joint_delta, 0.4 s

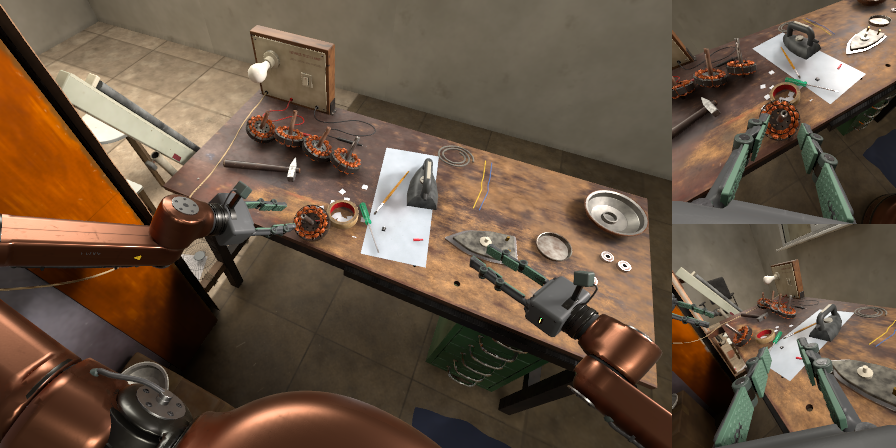R joints 50 76 -63 123 45 0 26, 636 -106 185, 48 84 -26, 87 -50 0, 43. L joints 30 114 -57 133 -2 -10 73, 558 362 165, 70 -31 -64, -60 -74 -30, 46. Torso joints 278. Camera 159 31 847, 52 25 -82, 43 -91 0

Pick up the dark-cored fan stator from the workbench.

R500500500500500500500500 L504390533493695404279494
